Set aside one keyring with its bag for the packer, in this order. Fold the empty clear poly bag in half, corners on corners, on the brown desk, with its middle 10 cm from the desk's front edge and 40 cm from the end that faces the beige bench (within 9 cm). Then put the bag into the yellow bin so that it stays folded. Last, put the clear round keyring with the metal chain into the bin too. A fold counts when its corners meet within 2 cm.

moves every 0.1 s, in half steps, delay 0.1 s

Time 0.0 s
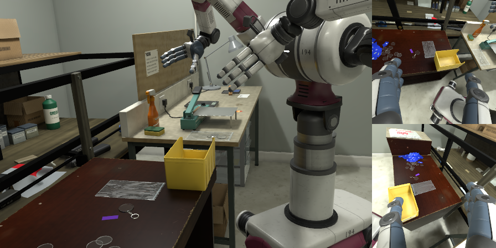C516 R490540611438549439423475559126t500425645i523574647m500574647r477574647e516458589 L534535487437565543550490586126t500576645i523426647m500426647r477426647e630486411

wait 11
R500508500e505500505 L500508500e498506499
R498526499e509508512 L498526499e495522497
R498542499501500498500e505522513 L496544499501500498500e490538492
R498548499e497530511 L496550499e489546490
R498542499e494532510 L500542500e492542492
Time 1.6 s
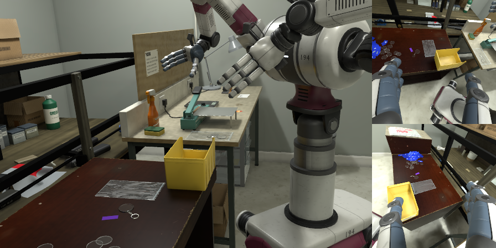C516 R490546611438549439423475559126t500425645i523574647m500574647r477574647e517460591 L534540487438565544550490586126t500576645i523426647m500426647r477426647e629491410

R502528501499500502500e496526509 L504526501e499532494
R505510503e504510509 L505508503499500502500
L503498503
hold
R500500500
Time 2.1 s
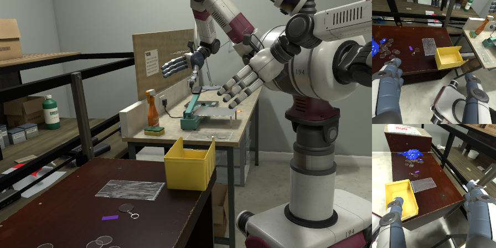C516 R490552611437548439423475559126t500425645i523574647m500574647r477574647e517465593 L534546487437565543550490586126t500576645i523426647m500426647r477426647e629497409

L498504499
hold
hold
hold
hold
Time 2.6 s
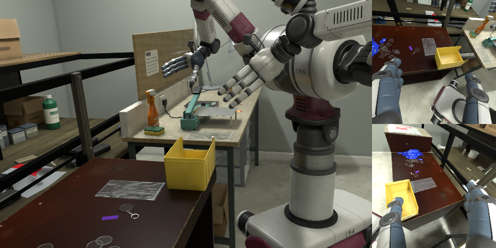C516 R490551611438549439423475559126t500425645i523574647m500574647r477574647e517465593 L534546487437565543550490586126t500576645i523426647m500426647r477426647e628497409

Lt500497502i500502501m500502501r500502501
Lt500472509i500512505m500512505r500512505
Lt500438510i500533510m500533510r500533510
Lt500411496i500555508m500555508r500555508
Lt500410479i500552504m500552504r500552504
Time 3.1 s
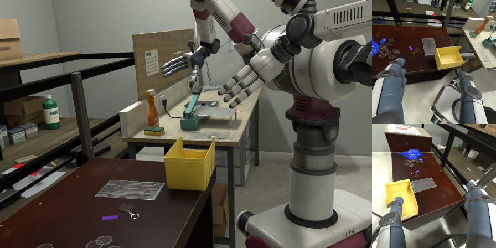C516 R490551611438549439423475559126t500425645i523574647m500574647r477574647e517465593 L534546487438565543550490586098t500554653i523438652m500438652r477438652e628497409

Li500534500m500534500r500534500
hold
Lt500479487i500508499r500508499
Lt500484488i500504499m500515499r500504499
Lm500517499
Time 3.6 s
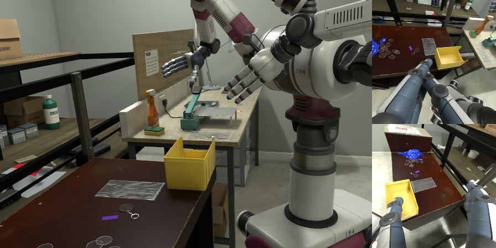C516 R490552611438549439423475559126t500425645i523574647m500574647r477574647e517465593 L534546487438565543550490586000t500482644i523489656m500470658r477489656e628497409

Lt500486489m500518499
Lt500485487m500517499
hold
Lt500483485m500511499
Lm500510499
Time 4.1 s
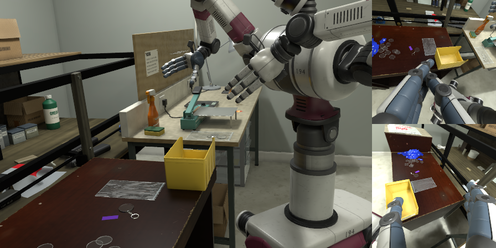C516 R490552611438549439423475559126t500425645i523574647m500574647r477574647e517465593 L534546487438565543550490586000t500483645i523491655m500471658r477491655e628497409

Lt500483485m500509500
Lt500484485m500508500
Lt500485485m500509500
Lt500488487m500509500
Lt500486487m500509500
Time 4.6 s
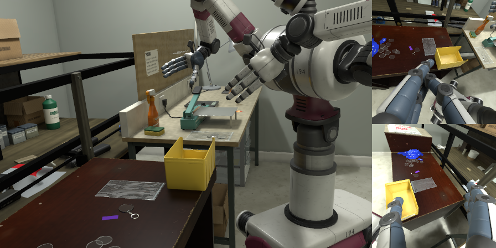C516 R490552611438549439423475559126t500425645i523574647m500574647r477574647e517465593 L534546487438565543550490586000t500479640i523491655m500466658r477491655e628497409

Lt500488489m500512500
Rt500509504i500493503m500493503r500493503 Lt500488488m500518499
Rt500543511i500478508m500478508r500478508 Lt500489489m500517499
Rt500575505i500454510m500454510r500454510
Rt500597486i500445506m500445506r500445506
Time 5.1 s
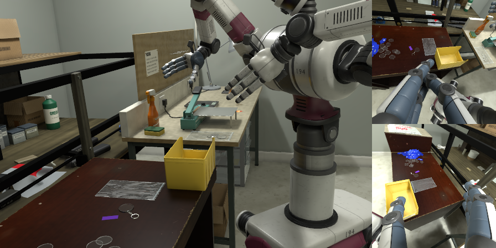C516 R490552611438549439423475559124t500429647i523570648m500570648r477570648e517465593 L534546487438565543550490586000t500480640i523491655m500468658r477491655e628497409

Rt500580476i500460502m500460502r500460502 Lt500489490m500513498
Rt500551477 Lt500488490m500512498
Rt500527484i500490499r500490499 Lt500489490
Rt500519487i500493499m500487499r500493499 Lt500488489
Rt500515489m500486499 Lt500486487m500513499
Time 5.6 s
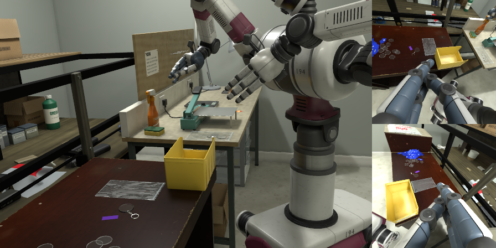C516 R490552611438549439423475559000t500519644i523514656m500530658r477514656e517465593 L534546487438565543550490586000t500480639i523491655m500471657r477491655e628497409

Rt500513489m500485499 Lt500490490
Lt500489489
Rt500515487 Lt500490490m500513500
Rt500515487m500487499 Lt500488489m500513499
R496502499500500502500t500514487m500486499 Lt500488490m500513499
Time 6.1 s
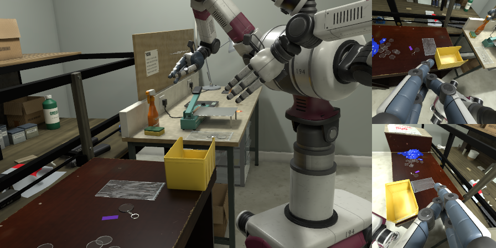C516 R490552611438549439423475559000t500520643i523510656m500532658r477510656e517465593 L534546487438565543550490586000t500479638i523491655m500469658r477491655e628497409

R487506497503498505500t500514487m500487500 Lt500490492m500512499
R474510494506498509500t500517483e484514494 Lt500489491m500512498
R463514491510498514500t500514486m500487500e479518489
R454520489513496517500t500514486e474522488 Lt500487488
R447524485514496521500t500512488m500487500e470528487 Lt500490492m500514498
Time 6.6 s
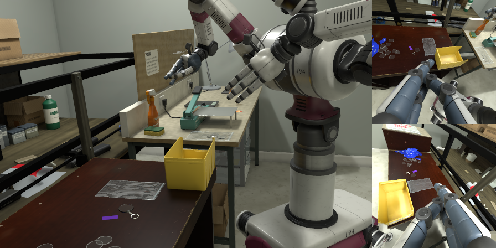C516 R485553610435547440424468556000t500521640i523509656m500534658r477509656e514467592 L534546487438565543550490586000t500479638i523491655m500470657r477491655e628497409

R439530480517496525500t500514486e464536480 Lt500489491m500513499
R434538477518498529500t500515486m500490500e460540481 Lt500491492m500516498
R431544472520500530500t500514487e460546479 Lt500489490m500513500
R431550470522502531500m500491500e459552475 Lt500490490m500516499
R434558467525504533500t500513488m500490500e457562476 Lt500492492m500513500
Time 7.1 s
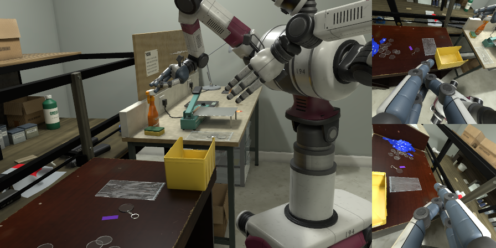C516 R468562604427540444433443547000t500520640i523509656m500533658r477509656e505477587 L534546487438565543550490586000t500478638i523491655m500469657r477491655e628497409

R437566464525508533500m500491500e457568478 Lt500490491
R442572465527512532500t500512489e459572475 Lt500491492m500513499
R445574471531516531500m500492499e465568478 Lt500489491
R442572475539520531500m500492499e471558485 Lt500490492m500513498
R432564478545526530500t500512490m500491498e480546485 Lt500489491m500513498
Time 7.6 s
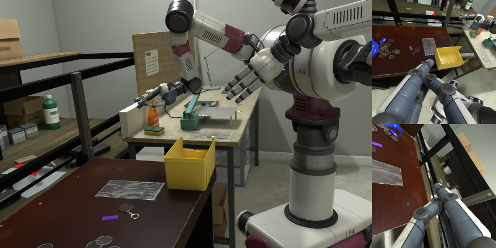C516 R451579596413528459457417534000t500519640i523509656m500533658r477509656e494494581 L534546487438565543550490586000t500479638i523491655m500469657r477491655e628497409

R422552478548532525500e487532491 Lt500491492
R422544477546536517500t500513489m500494498e492524492 Lt500490491
R432544474541540506500t500510491m500491498e494516493 Lt500491492m500516498
R445546469533542494500t500509492m500489499e496512499 Lt500490491m500513499
R461550460527542483500t500507494e496512499 Lm500516498
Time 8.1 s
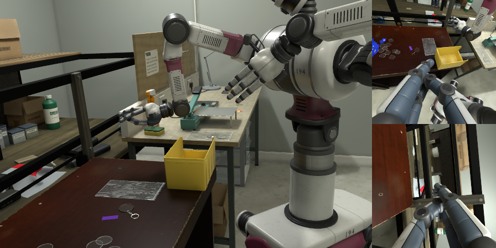C516 R432593591402520495480402506000t500523638i523509656m500532656r477509656e490504579 L534546487438565543550490586000t500478637i523491655m500470657r477491655e628497409

R479554450518538473500t500507493m500490500e497512495 Lt500492492m500513500
R492554438510532465500t500509492m500488499e498508499 Lm500516499
R506552426502526460500t500507493e498506500 Lt500491492m500513499
R516550417495518456500m500491500e498506500 Lt500489491
R521544410489512455500t500509491m500489500e498506500 Lt500489491
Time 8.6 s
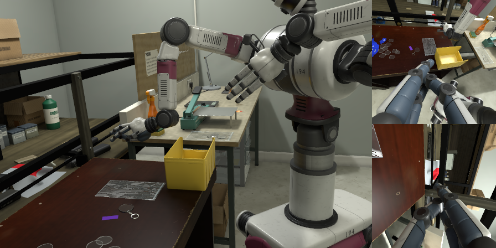C516 R427608577414541530457410501000t500523638i523509656m500531656r477509656e489507578 L534546487437565543550490586000t500479638i523491655m500470657r477491655e628497409

R523534403483506459500e499504502 Lt500490491m500514498
R524524401480502462500t500510491m500489500e499504502 Lt500492493m500515498
R525516405479498464500t500508493m500491500e499502502 Lt500491492m500516498
R521508412480496470500m500490499e499502502 Lt500492493m500513499
R518502423481496476500t500509492m500491499e499502504 Lt500490492m500517498
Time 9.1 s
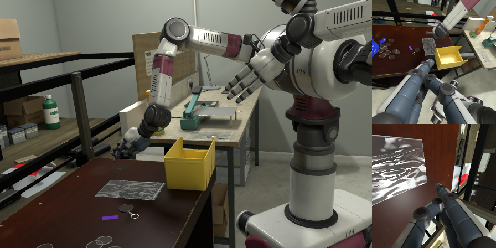C516 R434617552437573526428432516000t500523637i523509656m500533657r477509656e489508578 L534546487438565543550490586000t500478637i523491655m500470657r477491655e628497409

R515498438483496482500t500508493m500491499 Lt500492492m500513499
R511496454486496487500t500510492m500491499 Lt500490491m500516498
R505498472492496492500t500508493m500489499 Lt500488489m500513500
R503500487t500507494m500490499 Lt500492492m500517498
Rt500508493m500488498 Lt500492492m500514499
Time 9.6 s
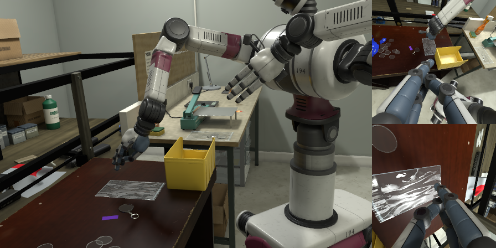C516 R438617537449585514418447521000t500524637i523509656m500532656r477509656e489509578 L534546487438565543550490586000t500477637i523491655m500469657r477491655e628497409

Rt500507494m500490499 Lt500491492
Rt500508493 Lm500515498
Lt500492494m500513498
Rt500507494 Lt500490493m500515497
Rt500508493m500490500 Lt500491493m500513499
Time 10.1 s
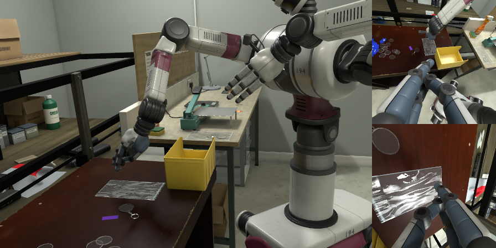C516 R438617536449585513418447521000t500524637i523509656m500532656r477509656e489509578 L534546487438565543550490586000t500478637i523491655m500470657r477491655e628497409

Lt500491492
Rt500510490 Lm500512500
Rt500507493m500487499 Lm500514499
Rt500508493m500489500 Lt500489490m500514499
Rm500489499 Lt500492493m500515498
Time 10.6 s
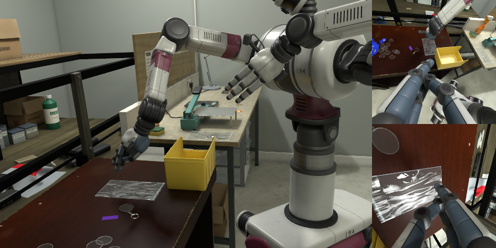C516 R438617536449585513418447521000t500524636i523509656m500533656r477509656e489509578 L534546487438565543550490586000t500477637i523491655m500468657r477491655e628497409

Rt500507494m500488499 Lm500514498
Rt500509493 Lm500516497
Rt500507494m500488498 Lt500489490m500517498
Rt500508493m500490499 Lt500493493m500513499
Rt500507494m500489499 Lt500492492
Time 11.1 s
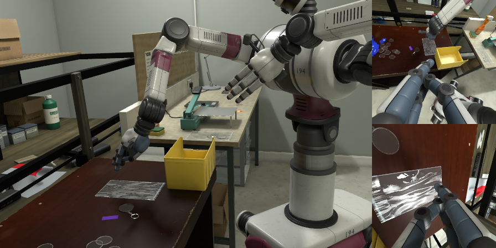C516 R438617536449585513418447521000t500524637i523509656m500532656r477509656e489509578 L534546487438565543550490586000t500476637i523491655m500469656r477491655e628497409

Rt500508493m500490500 Lt500492493
Lt500490491m500513499
Rt500510491 Lt500493494
Rt500507493 Lt500492493
Rt500507494m500488499 Lt500492494
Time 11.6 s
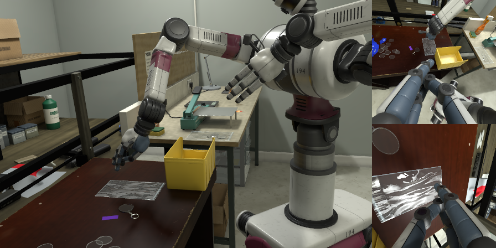C516 R438617536449585513418447521000t500525636i523509656m500533656r477509656e489509578 L534546487438565543550490586000t500476636i523491655m500468656r477491655e628497409

Rt500506495m500487498 Lt500494495
Rt500507494m500489499 Lt500493495
Rm500487498 Lt500492493
Rt500509491m500490499
Rt500506494 Lt500493494
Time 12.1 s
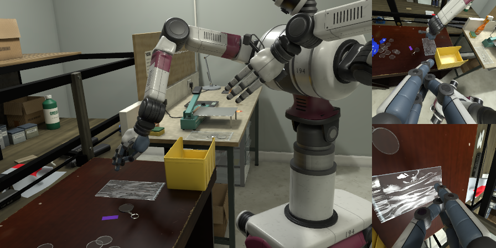C516 R438617536449585513418447521000t500525636i523509656m500532656r477509656e489509578 L534546487438565543550490586000t500476637i523491655m500468656r477491655e628497409

Rt500507494m500489500 Lt500493493
Rt500506495m500489500 Lt500492493
Lt500493494
Rt500507494
Rt500506495m500489499 Lt500490491
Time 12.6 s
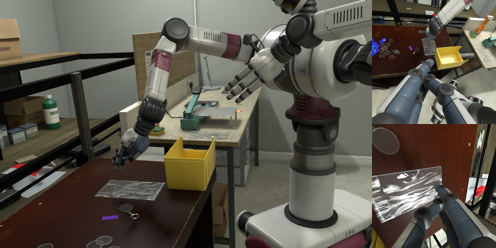C516 R438617536449585513418447521000t500525636i523509656m500533656r477509656e489509578 L534546487438565543550490586000t500476637i523491655m500468656r477491655e628497409

Lt500493494
Rt500508494
Rt500508493 Lt500492494m500514498
Rt500506495 Lt500493495
Rt500507493 Lt500492493
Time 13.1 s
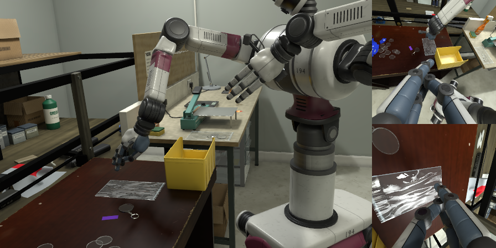C516 R438617536449585513418447521000t500525636i523509656m500533656r477509656e489509578 L534546487438565543550490586000t500476637i523491655m500468656r477491655e628497409

Rt500505495 Lm500513499
Lt500491491
Lt500493493m500514500
Rt500508494m500489499 Lt500494494
Rt500507495
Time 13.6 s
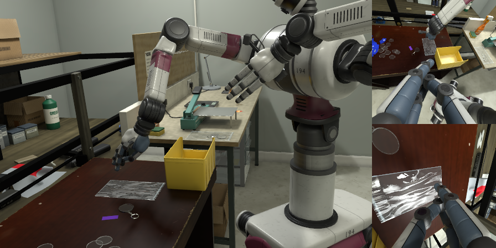C516 R438617536449585513418447521000t500525636i523509656m500533656r477509656e489509578 L534546487438565543550490586000t500475636i523491655m500467656r477491655e628497409

Lt500493494m500515498
Lt500493494
Rt500509492 Lt500492493m500516497
Rt500506494 Lm500513499
Rt500506494 Lt500490491
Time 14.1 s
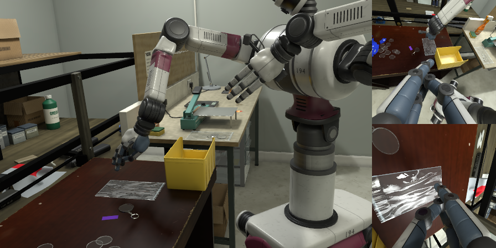C516 R438617536449585513418447521000t500526636i523509656m500534656r477509656e489509578 L534546487438565543550490586000t500476636i523491655m500468656r477491655e628497409

Lt500492493
Lt500493494
Lt500494494
Lt500493494
Rt500506495
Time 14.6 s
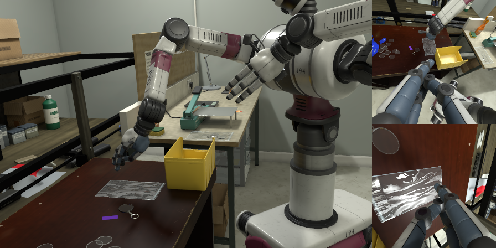C516 R438617536449585513418447521000t500526636i523509656m500533656r477509656e489509578 L534546487438565543550490586000t500475636i523491655m500467656r477491655e628497409

Rt500507494 Lt500493495
Lt500493494m500514498
Rt500505496
Lt500494495
Rt500507494 Lt500493494m500513499
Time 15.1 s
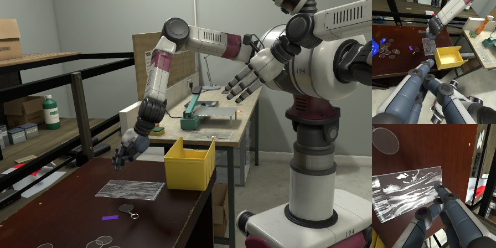C516 R438617536449585513418447521000t500526636i523509656m500533656r477509656e489509578 L534546487438565543550490586000t500475636i523491655m500468656r477491655e628497409

Rt500505495
hold
Lt500493493m500514500
Rm500489500
Rt500505495
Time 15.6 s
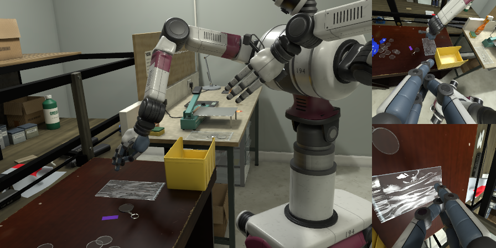C516 R438617536449585513418447521000t500525636i523509656m500533656r477509656e489509578 L534546487438565543550490586000t500475636i523491655m500467656r477491655e628497409

Lm500517498
hold
Rm500489499 Lt500494495m500514498
Rt500508494m500487498
Rm500489499 Lt500492493
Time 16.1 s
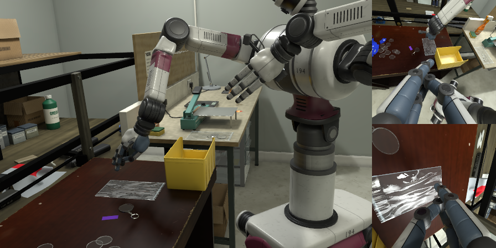C516 R438617536449585513418447521000t500524636i523509656m500533656r477509656e489509578 L534546487438565543550490586000t500476636i523491655m500468656r477491655e628497409

Rt500507495 Lm500513499
Rt500507494 Lt500494495
Rt500509492 Lt500492493
Rt500506494 Lt500493494
Rt500506495 Lt500494495
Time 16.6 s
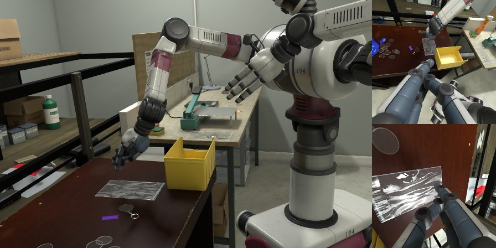C516 R438617536449585513418447521000t500526636i523509656m500534656r477509656e489509578 L534546487438565543550490586000t500475636i523491655m500468656r477491655e628497409

hold
Lt500492494
Rt500509492m500488499 Lt500493494m500514498
Rt500506495 Lt500493495
Rt500506495
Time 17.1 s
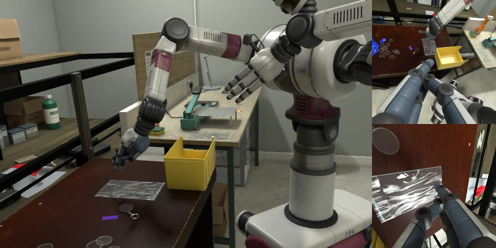C516 R438617536449585513418447521000t500526636i523509656m500534656r477509656e489509578 L534546487438565543550490586000t500475636i523491655m500468656r477491655e628497409

Rm500488498
Lt500491492m500514499
Lt500494494
Rm500488499 Lt500494494m500514500
Rm500488500
Lm500515499
Rt500506495m500488500
Lt500493494m500515498
Lt500491492m500514498
Rm500488499 Lt500493495
